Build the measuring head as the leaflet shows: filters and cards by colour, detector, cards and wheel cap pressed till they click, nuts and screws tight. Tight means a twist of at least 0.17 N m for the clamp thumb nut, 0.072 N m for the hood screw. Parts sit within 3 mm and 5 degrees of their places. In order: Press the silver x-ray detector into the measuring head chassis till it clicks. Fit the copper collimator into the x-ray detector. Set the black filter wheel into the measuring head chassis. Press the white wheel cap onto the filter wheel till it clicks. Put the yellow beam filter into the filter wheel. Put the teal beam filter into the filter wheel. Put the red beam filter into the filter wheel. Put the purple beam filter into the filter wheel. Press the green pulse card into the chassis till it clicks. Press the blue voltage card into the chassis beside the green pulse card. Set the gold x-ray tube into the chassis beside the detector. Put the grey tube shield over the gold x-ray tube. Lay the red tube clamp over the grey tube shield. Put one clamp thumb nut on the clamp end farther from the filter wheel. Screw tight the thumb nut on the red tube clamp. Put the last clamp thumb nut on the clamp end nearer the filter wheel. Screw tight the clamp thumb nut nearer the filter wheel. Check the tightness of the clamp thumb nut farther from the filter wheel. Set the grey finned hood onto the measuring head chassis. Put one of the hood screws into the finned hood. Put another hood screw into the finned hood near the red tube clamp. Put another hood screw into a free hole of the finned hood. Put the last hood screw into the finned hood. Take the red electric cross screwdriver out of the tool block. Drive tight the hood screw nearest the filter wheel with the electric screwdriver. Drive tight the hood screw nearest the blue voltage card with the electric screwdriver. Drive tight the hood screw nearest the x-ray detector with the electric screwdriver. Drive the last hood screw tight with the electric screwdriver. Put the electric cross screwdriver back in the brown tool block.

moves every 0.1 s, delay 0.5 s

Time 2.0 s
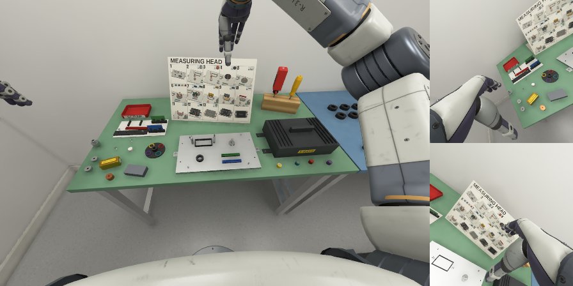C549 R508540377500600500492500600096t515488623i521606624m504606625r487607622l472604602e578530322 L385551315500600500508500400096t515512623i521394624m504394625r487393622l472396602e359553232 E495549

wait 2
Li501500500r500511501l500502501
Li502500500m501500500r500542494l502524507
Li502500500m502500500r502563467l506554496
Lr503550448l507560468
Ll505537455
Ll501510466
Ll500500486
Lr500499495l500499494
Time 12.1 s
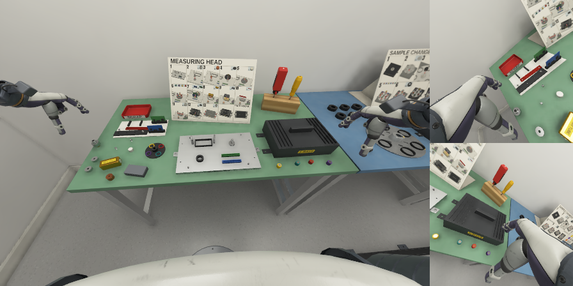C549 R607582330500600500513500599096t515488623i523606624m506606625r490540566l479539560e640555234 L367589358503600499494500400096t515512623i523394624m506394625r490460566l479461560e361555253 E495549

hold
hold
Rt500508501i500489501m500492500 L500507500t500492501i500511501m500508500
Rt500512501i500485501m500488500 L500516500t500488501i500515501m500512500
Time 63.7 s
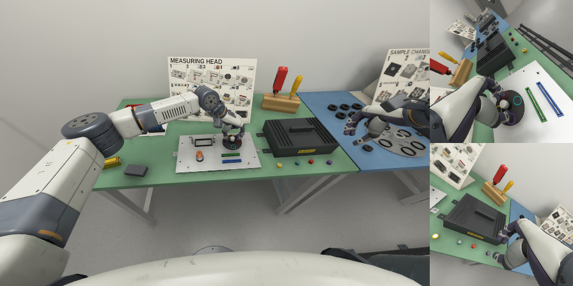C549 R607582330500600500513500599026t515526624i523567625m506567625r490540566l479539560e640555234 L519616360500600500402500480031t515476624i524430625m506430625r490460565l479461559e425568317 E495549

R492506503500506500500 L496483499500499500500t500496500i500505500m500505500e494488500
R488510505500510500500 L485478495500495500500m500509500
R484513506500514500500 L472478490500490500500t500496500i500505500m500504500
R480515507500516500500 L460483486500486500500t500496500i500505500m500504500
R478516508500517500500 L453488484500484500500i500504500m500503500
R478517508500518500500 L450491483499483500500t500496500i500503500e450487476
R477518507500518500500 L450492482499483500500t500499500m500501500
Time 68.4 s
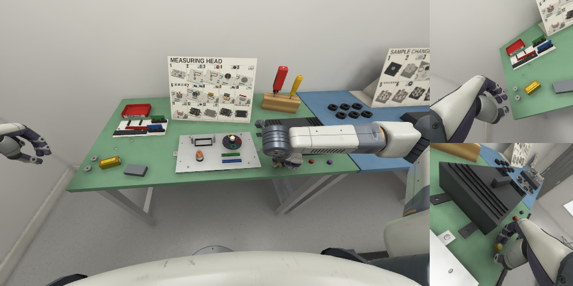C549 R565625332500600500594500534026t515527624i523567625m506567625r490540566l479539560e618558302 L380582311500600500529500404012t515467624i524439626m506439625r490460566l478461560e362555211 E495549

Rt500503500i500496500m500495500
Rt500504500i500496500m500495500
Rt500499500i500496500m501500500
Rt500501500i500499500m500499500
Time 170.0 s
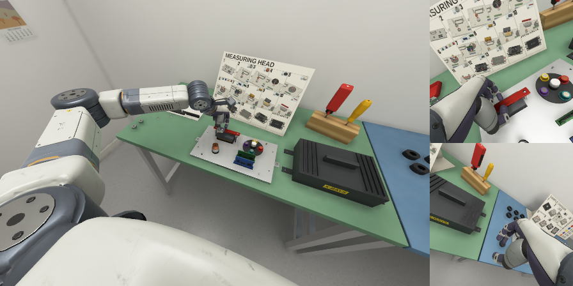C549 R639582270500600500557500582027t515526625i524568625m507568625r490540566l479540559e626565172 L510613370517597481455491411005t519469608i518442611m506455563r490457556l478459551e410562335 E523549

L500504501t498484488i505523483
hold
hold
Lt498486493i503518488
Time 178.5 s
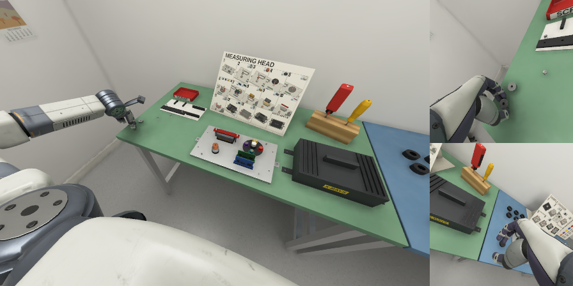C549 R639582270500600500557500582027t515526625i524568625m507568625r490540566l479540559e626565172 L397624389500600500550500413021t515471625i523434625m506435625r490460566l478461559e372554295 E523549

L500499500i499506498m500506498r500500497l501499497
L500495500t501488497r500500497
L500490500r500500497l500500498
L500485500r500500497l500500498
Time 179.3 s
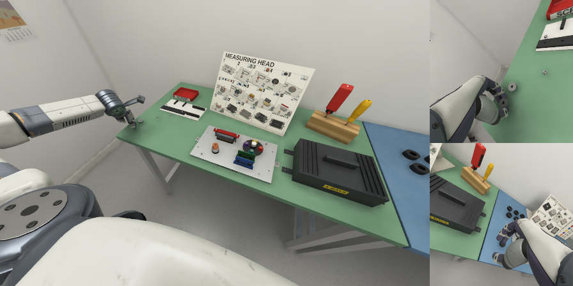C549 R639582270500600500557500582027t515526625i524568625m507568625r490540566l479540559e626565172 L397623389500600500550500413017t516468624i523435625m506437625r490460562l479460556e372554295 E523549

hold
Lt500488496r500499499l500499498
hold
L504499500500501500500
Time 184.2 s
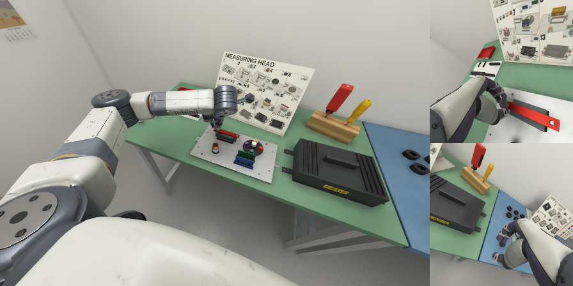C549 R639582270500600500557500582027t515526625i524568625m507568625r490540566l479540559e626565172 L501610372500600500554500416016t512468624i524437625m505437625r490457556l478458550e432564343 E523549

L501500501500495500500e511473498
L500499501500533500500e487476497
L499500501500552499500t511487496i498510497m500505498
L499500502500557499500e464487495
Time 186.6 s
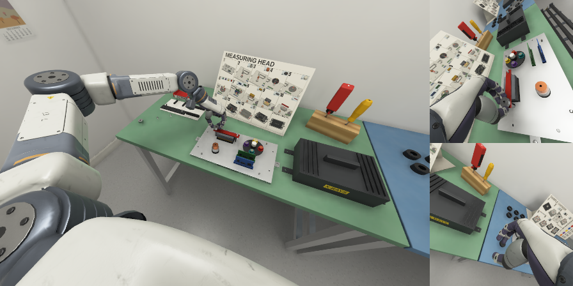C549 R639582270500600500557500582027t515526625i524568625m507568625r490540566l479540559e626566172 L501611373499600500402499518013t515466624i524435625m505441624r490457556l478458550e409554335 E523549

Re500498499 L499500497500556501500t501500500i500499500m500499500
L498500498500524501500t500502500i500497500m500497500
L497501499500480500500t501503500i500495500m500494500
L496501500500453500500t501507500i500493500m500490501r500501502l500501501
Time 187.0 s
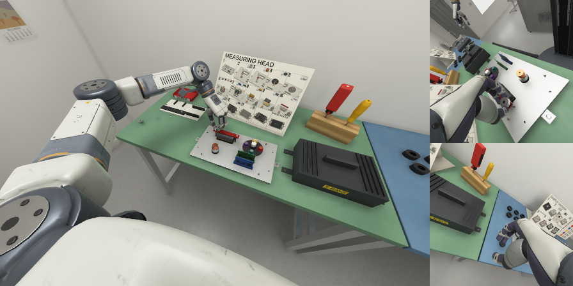C549 R639582270500600500557500582027t515526625i524568625m507568625r490540566l479540559e626566172 L501611373500600501437500578013t515467624i524435625m505442624r490457556l478458550e427559342 E523549

L496500500500445500500t501507500i500497500m501491501r500502506l501502505e444500485
L499499499501443499500r500501504l500501504e444496482
L500499499501443499500t500502500r501503504l500500504
L500499499501448498500r500502504l501501504e457490481
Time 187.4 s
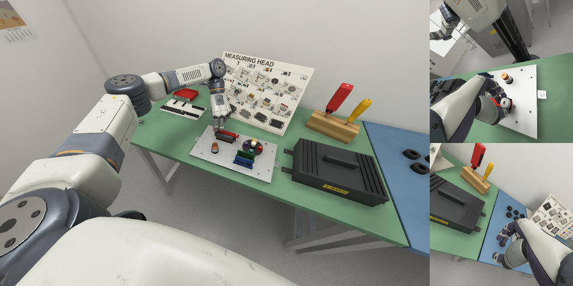C549 R639582270499600500557500582027t515526625i524568625m507568625r490540566l479540559e625565172 L501610373500600500455500589022t514472624i524431625m505437624r490457556l478458550e436558345 E523549

L499499500501454498500t500499500l501501504
L499499500501458499500r500500502l501501503e476483486
L500499499501461499500r500499502
L501499498501463499500
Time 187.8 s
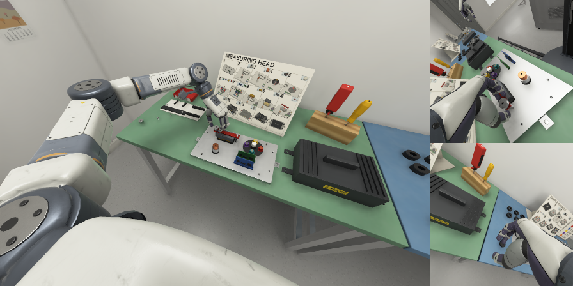C549 R639582270500600500557500582027t515526625i524568625m507568625r490540566l479540559e626565172 L501611373498600500407499537033t515477624i524429625m506430625r490459561l478460555e415558338 E523549

L501500499500464499500e499487498
L501500500500463500500
L501499500500462500500
L501499500500460499500
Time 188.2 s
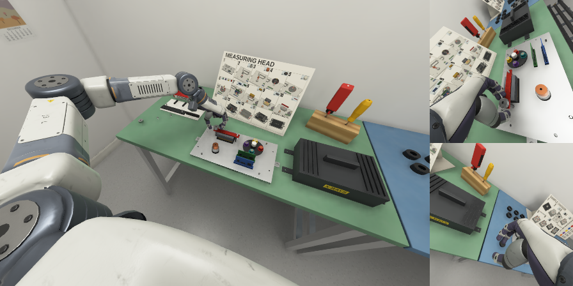C549 R639582270500600500557500582027t515526625i524568625m507568625r490540566l479540559e626565172 L501610372499600500404499474032t515477624i524429625m506430625r490461565l479461559e405551332 E523549

L501499500500455500500
L501500500500450500500e533496517
L501500500500446500500
L501500500500444501500
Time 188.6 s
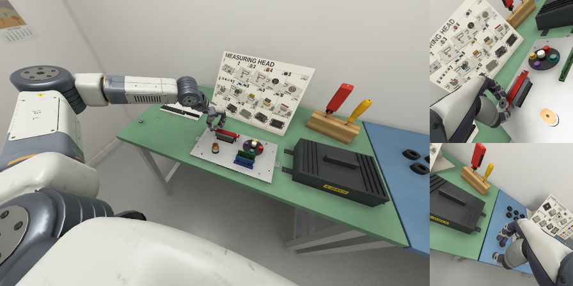C549 R639582270500600500557500582027t515526625i524568625m507568625r490540566l479540559e626565172 L501610372499600500431500427032t515477624i524429625m506430625r490460566l479461559e405547333 E523549

L501500500500443501500e552499517
L500501500500443501500
L500501500499444501500e552491509
L501501499498444501500t500495500i500505500m500504500e550474503
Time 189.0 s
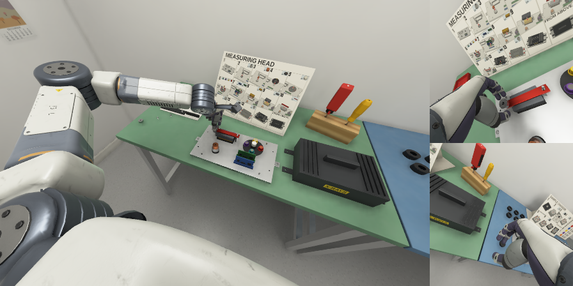C549 R639581270500600500557500582027t515526625i524568625m507568625r490540566l479540559e626565173 L501610372501600500496500400032t515477624i524429625m506430625r490460566l479461559e418546339 E523549

L500499499499444501500t500496500i500504500m500503500e549467498
L500499499499446501500t500493499r500500499l500500499e543473495
L501498500499465500500t500496500i500505500m500504500r500500501l500500501e527484496
L501499500499486500500t500496500i500505500m500504500r500500501
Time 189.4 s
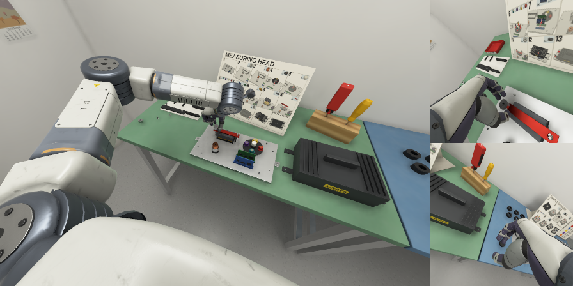C549 R639582270500600500557500582027t515526625i524568625m507568625r490540566l479540559e626565172 L501610372501600501571500430032t515477624i524429625m506430625r490460566l479461559e439545345 E523549

Lt500503500i500505500m500504500
Lt500503500i499500500m500505500
L500501500500503500500t501497499i499502499m500500499l500500499
L500501500500521500500t501489498i499505499m500502499r500500498l500500498
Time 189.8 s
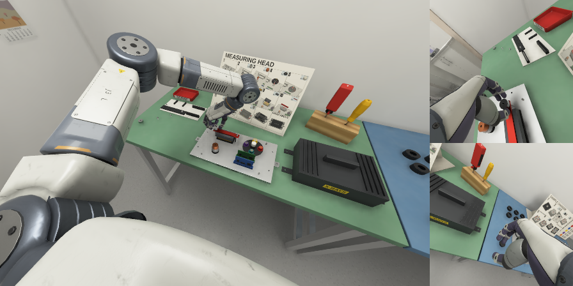C549 R639582270500600500557500582027t515526625i524568625m507568625r490540566l479540559e625565172 L501610372500600501600500493022t515471624i524434625m506433625r490460565l479461559e455534343 E523549

L500500500500542500500t501483496i499508498m500505498r500500497l501500497e482486497
L500500500500553500500t501488497i499507498m500505498r500500497
L500500500500556500500t500488497i499507498m500506498r500500497l501499497
L500500500500555500500t501486496i499508497m500507497r500500497e460489494
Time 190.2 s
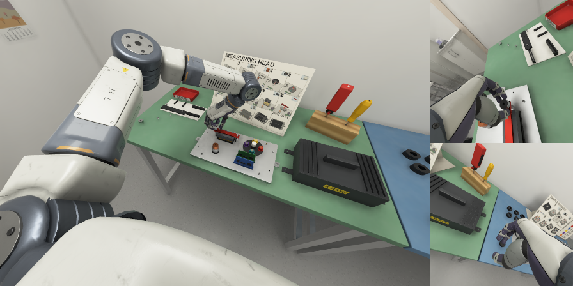C549 R639582270500600500557500582027t515526625i524568625m507568625r490540566l479540559e626565172 L501610372500600500600500494020t515472624i523437626m506437625r490460566l479461560e456534343 E523549

L500500500500556500500t501484495i499509497r500500497l500500498
L500500500500556500500i499508497r500500497l500500498e447510492
L500499500500555500500l500500498
L500499500500554500500r500499497l500499498
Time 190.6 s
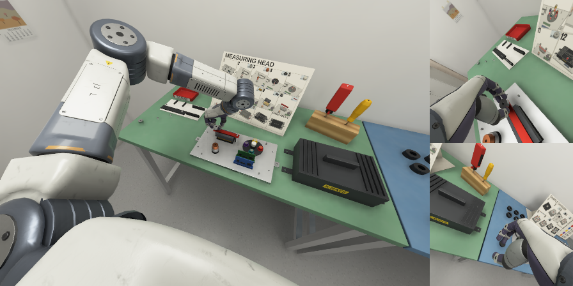C549 R639582270500600500557500582027t515526625i524568625m507568625r490540566l479540559e626565173 L501610372500600500564500423016t515469624i524438625m506437625r490460562l479460556e445529342 E523549

L500500500500553500500t501485496l500499498e457506484
L500500499500546499500t501484495l500499498
L500500499500538499500r500499499
L500500500500533500500l500499499
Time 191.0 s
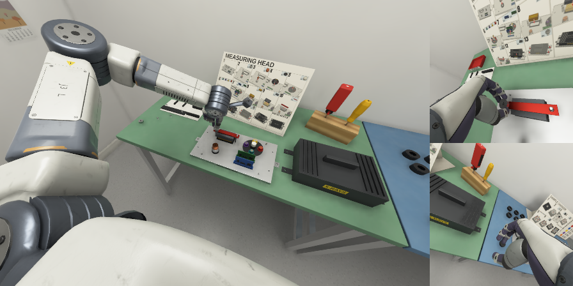C549 R639582270500600500557500582027t515526625i524568625m507568625r490540566l479540559e626565172 L501611372499600500497500400016t515469624i524439625m506438625r490460559l479460554e424531338 E523549

L500500500500532500500
L500500500500531500500t502487496i498507498r499499499e492515499
L501500500500530500500t502488497m500506498e493527502
L500500500500530500500t502490497i499505498m500505498r500499499e496534504
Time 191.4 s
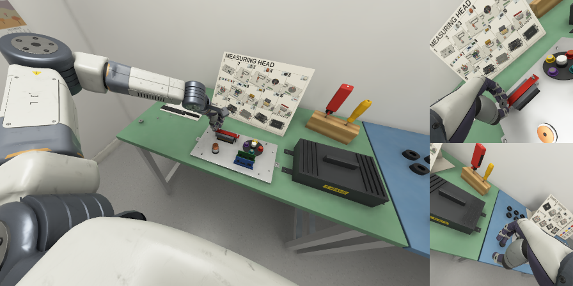C549 R639582270500600500557500582027t515526625i524568625m507568625r490540566l479540559e626565172 L501611372499600500429500429016t514468624i524438625m506437625r490459557l478459551e410534333 E523549

L500500500500534500500r500499499e501536506
L500500500500540500500t501489497e508535508
L500500500500544500500t501488496i499506498
L500500500499550500500t501487496i498507498m500506498
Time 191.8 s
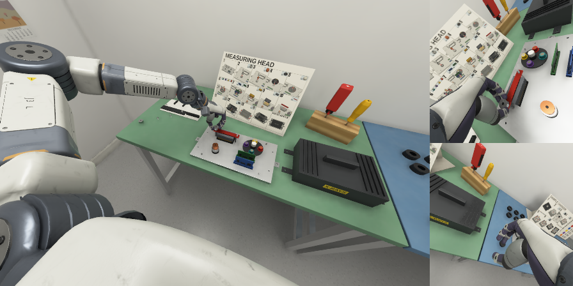C549 R639582270500600500557500582027t515526625i524568625m507568625r490540566l479540559e626565172 L501610372499600500407500462016t515469624i524438625m506437625r490458556l478458551e407539332 E523549

L501500499499554500500t501485496i498508498
L501500499500555500500t501485495i498509498m500507497
L500500499500556500500t500489497i499506498m500505498e552500516
L500500499500556501500t500496499i500501499m500501499
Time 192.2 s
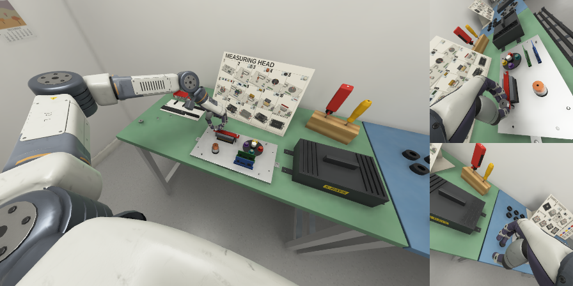C549 R639582270500600500557500582027t515526625i524568625m507568625r490540566l479540559e626565172 L501610372500600500404499527016t516469624i524438625m506437625r490457556l478458551e410553336 E523549

L500500500501546501500t500501500i500498500m500498500
L500500500501506501500t500502500i500496500m500496500
L500500500501466501500t499504499i500494500m500494500r500500501e470497495
L498500500500447501500t499505499i500493500m500494500r500501502l500500503
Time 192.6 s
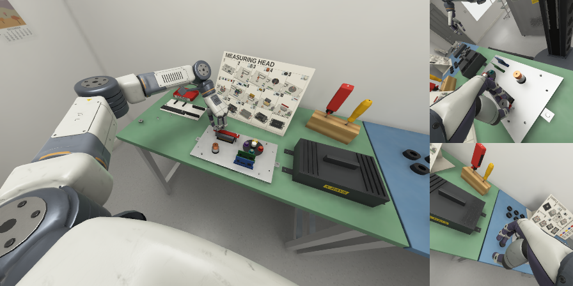C549 R639582270500600500557500582027t515526625i524568625m507568625r490540566l479540559e626565172 L501610372501600500445501583016t515470624i523439625m506438624r490457556l478458551e430556343 E523549

L498500500500444500500m500496501r500502506l501502505
L499500500501443500500t500502501r500501504l500501503e448495482
L500500500501445500500r500501507l501502505
L501499500501450499500e464486482
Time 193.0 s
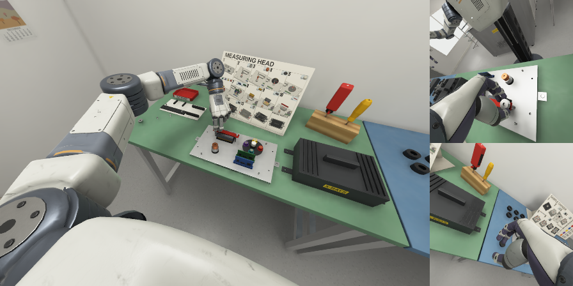C549 R639582270499600500557500582027t515526625i524568625m507568625r490540566l479540559e625565172 L501610372501600500457500590024t516473624i524434625m506434624r490457556l478458551e433556344 E523549

L500500500501454499500e475481486
L500500500501458499500l500500502
L500500499501462499500r500500501l500500501
L500499499500465499500
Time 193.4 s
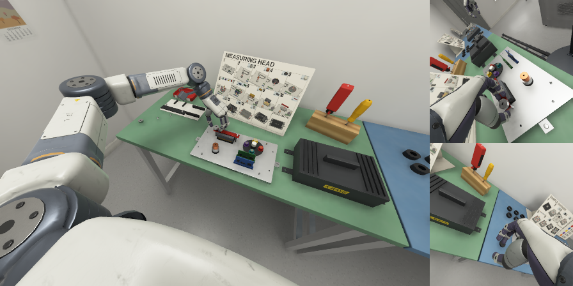C549 R639582270500600500557500582027t515526625i524568625m507568625r490540566l479540559e626565172 L501611372499600500405499531032t515477624i524429625m506430625r490459562l478460556e413555337 E523549

L501499500500465499500
L501500500500462500500e503500502
L501500500500460500500
L501499501501457500500
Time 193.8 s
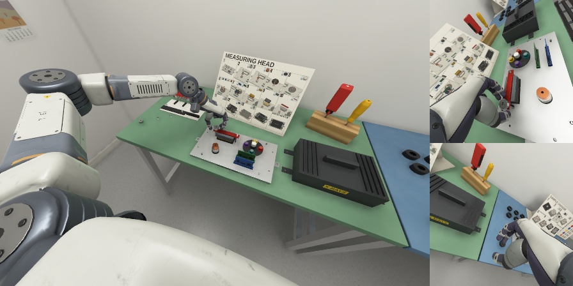C549 R639582270500600500557500582027t515526625i524568625m507568625r490540566l479540559e626565172 L501611372499600500405499469032t515477625i524429625m506430625r490460566l479461559e405548332 E523549

L501499501501452500500
L500500500500448500500
L501500500500445500500e547498520
L501501500500444501500
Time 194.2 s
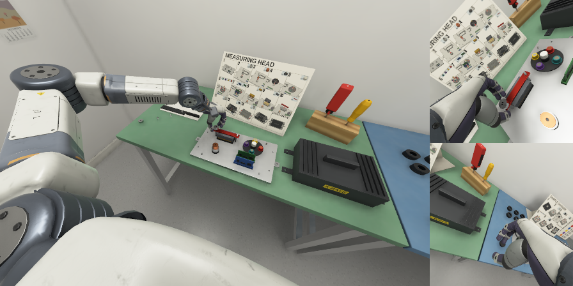C549 R639582270500600500557500582027t515526625i524568625m507568625r490540566l479540559e626565172 L501610372500600499435499424032t515477625i524429625m506430625r490460566l479461559e406546333 E523549

L500500500500444501500e551500515
L500501499499444501500e551498511
L500500500499444501500e550483506
L500501499499443501500t500494500i500508500m500510500e551474502
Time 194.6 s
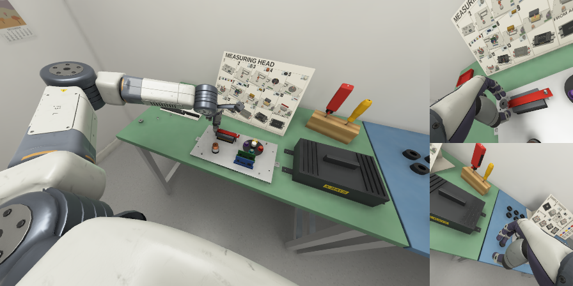C549 R639582270500600500557500582027t515526625i524568625m507568625r490540566l479540559e626565172 L501610372501600500515500401032t515477625i524429625m506430625r490460566l479461559e420547340 E523549

L500500499499443501500i500511500m500511500e547469497
L500499499499452501500t500494500m500505500e538475495
L501498500499473500500t500495500m500503500
Lt501494498i500501499m500503498
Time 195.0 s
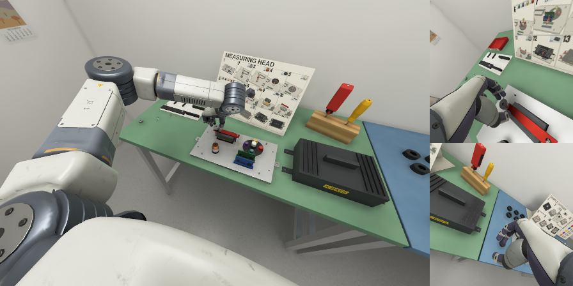C549 R639582270500600500557500582027t515526625i524568625m507568625r490540566l479540559e626565172 L501610372501600501583500444032t515477625i524430625m506430625r490460566l479461559e441544345 E523549

Lt502489496i499504498m500507497r500500497l500500498
Lt502488496i499505498m500508497l501500497
L500499500500508500500t502488497r500500497
L500499500500529500500t502488497i499506499r500500497l501499497e489489498
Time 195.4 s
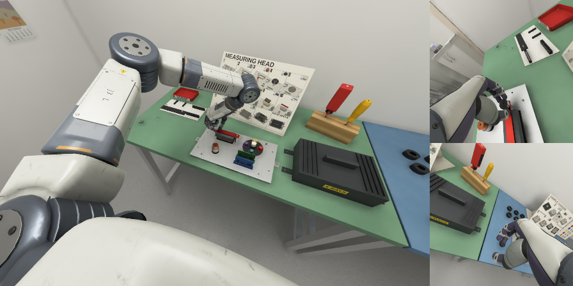C549 R639582270500600500557500582027t515526625i524568625m507568625r490540566l479540559e626565172 L501610372500600500600500496019t515471625i524438626m506437626r490460566l479461559e455535344 E523549

L500499500500548500500r500500497
L500499500500555500500t501486496i499507498m499508497r500500497l500500498e470483495
L500499501500556500500t501485495i499508497r500500497l500500498
L501499501500556500500t501483495i498509497m499508496l500500498
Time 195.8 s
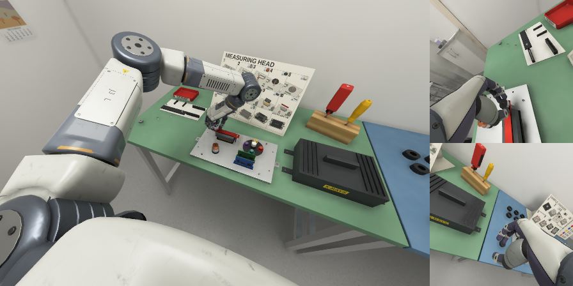C549 R639582270500600500557500582027t515526625i524568625m507568625r490540566l479540559e626565172 L501611372500600500599500486017t515470624i524438625m507439625r490460563l479461557e455535344 E523549

L501499500500556500500r500499497l500499498
L501499499500556499500l500499498
L501499499500555499500
L501499499500554500500t501484495r499499499l500499499
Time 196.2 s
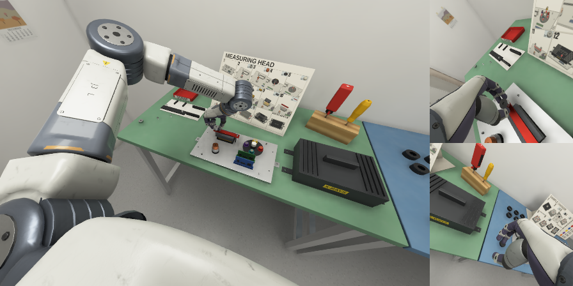C549 R639582270500600500557500582027t515526625i524568625m507568625r490540566l479540559e626565172 L501611372499600500558500418016t516470624i524438625m506440625r490460559l479460554e443529342 E523549

L500499499501551500500
L500499499500543499500
L500500499499536500500r500498499
L501500499500533500500e491499495
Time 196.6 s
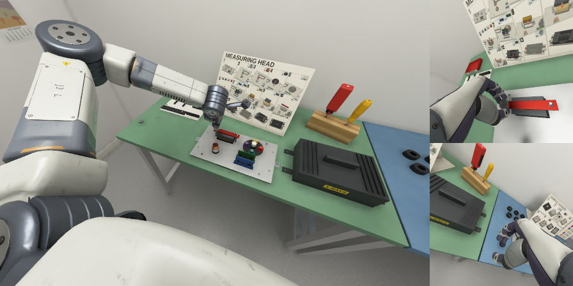C549 R639582270500600500557500582027t515526625i524568625m507568625r490540566l479540559e626565172 L501611372499600499479499402016t516470624i523438625m505440625r490459557l478459551e422531337 E523549

L501499499500532499500e493508498
L500499499500530500500e491521500
L500500499500530500500e493529502
L500500499500532500500e498531504
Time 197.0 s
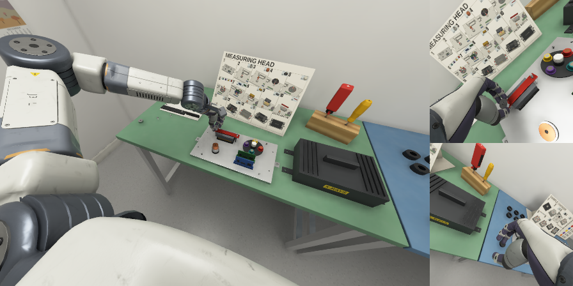C549 R639582270500600500557500582027t515526625i524568625m507568625r490540566l479540559e626565172 L501611372499600500430499428016t516470624i523437625m505439625r490458556l478458551e409534332 E523549

L500499499500537500500e506536508
L500499499500541500500e514534511
L500500499500545500500t500484495m501508497
L500500499500551500500
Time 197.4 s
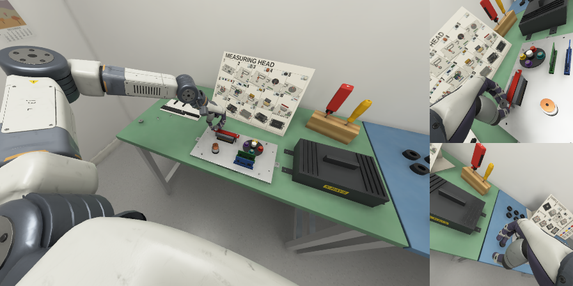C549 R639582270500600500557500582027t515526625i524568625m507568625r490540566l479540559e626565172 L501611372500600500404500472016t516470624i523438625m505440625r490457556l478458551e406541332 E523549

L500500499500555500500
L500500499500556501500e551502518
L500500499500557501500t500492498i500504499m500504498
L500500499500556501500t500499500i500499500m499500500
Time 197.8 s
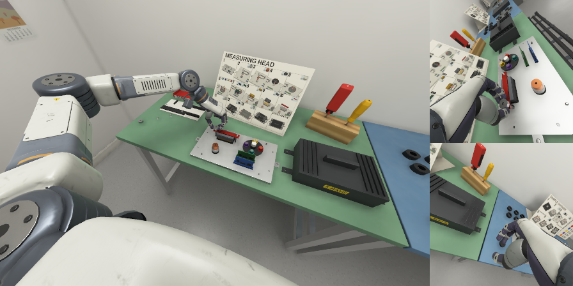C549 R639582270500600500557500582027t515526625i524568625m507568625r490540566l479540559e626565172 L501610372500600500403500525016t515470624i523438625m506439625r490457556l478458551e412554336 E523549

L499499500500531501500t500502500i500497500m500497500
L499500500500487502500t500503500i500495500m500495500e491497499
L498500500501456501500t500506499i500493500m500490500r500501502l500501501
L498500500501445500500r500504504l501503503e446496487
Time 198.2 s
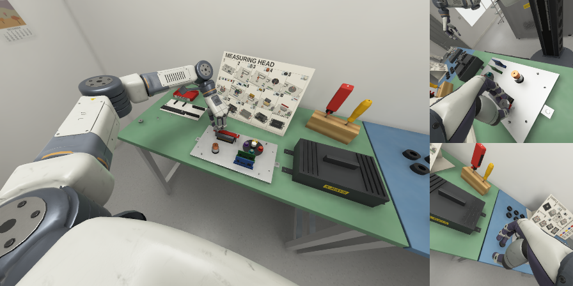C549 R639582270500600500557500582027t515526625i524568625m507568625r490540566l479540559e626565172 L501611372501600500452500588017t515471624i523438625m507439625r490457556l478458551e432557344 E523549

L499500500500443500500t500503500r500501505l501502505
L500499500500443500500t500500501m500499500r500501503
L500499500501447500500r500499504l500500502
L500499500501452499500t500499500r500499503l500500502e466483482
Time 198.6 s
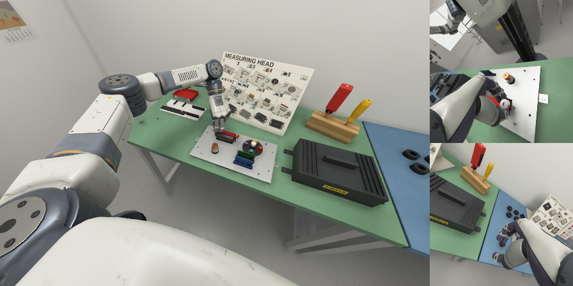C549 R639582270500600500557500582027t515526625i524568625m507568625r490540566l479540559e626565172 L501611372500600500441500581029t515476624i523432625m506432625r490458557l478459552e432557344 E523549

L500500500501457499500r500499503
L500499500501459499500r500500502l500500502
L500500499501463499500
L501499500501465499500r500501501l501500502e498483497
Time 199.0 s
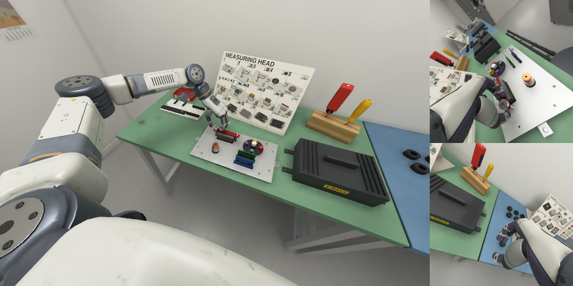C549 R639582270499600500557500582027t515526625i524568625m507568625r490540566l479540559e626565172 L501610372499600500403499523033t515478625i523430625m506429625r490459561l479461556e411554337 E523549

L501500500500465499500r500501501
L501499499500464500500
L500500500500462500500r500501501e511495506
L501499501500458500500
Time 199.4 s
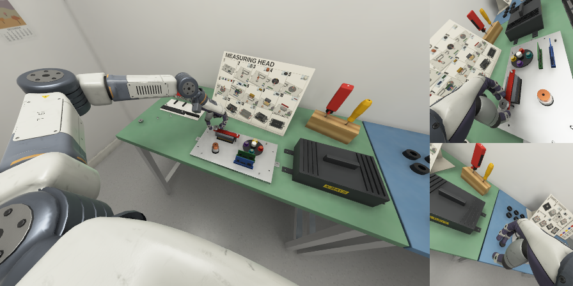C549 R639582270500600500557500582027t515526625i524568625m507568625r490540566l479540559e626565172 L501610372499600500407499464032t515477624i523430625m506429625r490458564l478461558e404548332 E523549

L501500501500452500500
L501500500500447500500e539495518
L501500500500445500500
L500500500500445501500
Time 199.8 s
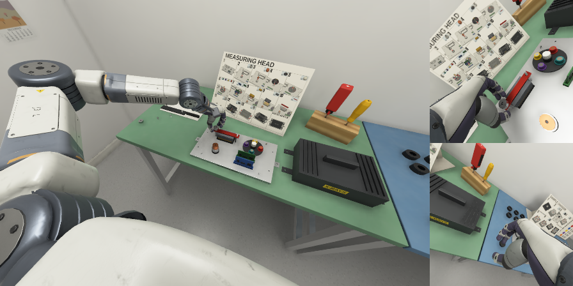C549 R639582270500600500557500582027t515526625i524568625m507568625r490540566l479540559e626565172 L501611372500600500445500417032t515477624i523430625m506429625r490460566l479461559e407543333 E523549

L500501500500444501500e551501514
L500501500499443501500
L501501499499444501500e549493506
L500501498499444501500t500489500i500511500m500511500e549477500
